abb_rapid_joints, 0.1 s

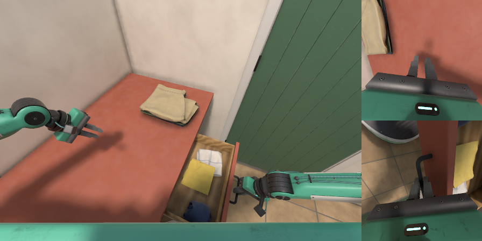R joints 69 71 -125 129 38 -32 -79, 328 -256 743, 16 39 -91, 34 84 42, 10. L joints 89 84 -99 125 90 -52 -92, 485 338 973, 31 -39 -87, -68 55 -49, 17. Torso joints 654. Base. Head 0 48. Camera 132 0 1443, 67 0 -75, 0 -100 0
T_ROB_R: MoveAbsJ [69.1,70.8,-124.8,128.8,38.1,-31.5,-78.5], vmax, fine, tool0;
T_ROB_R: g_MoveTo 9.8;
T_ROB_L: MoveAbsJ [89.1,84.2,-99.2,125.1,90.3,-52.4,-91.9], vmax, fine, tool0;
T_ROB_L: g_MoveTo 16.8;
Set_torso [654.2];
Set_base [0.0,0.0,0.0];
Set_head [-0.1,48.1];

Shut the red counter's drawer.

T_ROB_R: MoveAbsJ [68.9,70.4,-124.4,128.8,37.8,-31.8,-77.8], vmax, fine, tool0;
T_ROB_R: g_MoveTo 0.0;
Set_base [0.0,-0.1,0.0];
Set_head [-0.2,48.1];
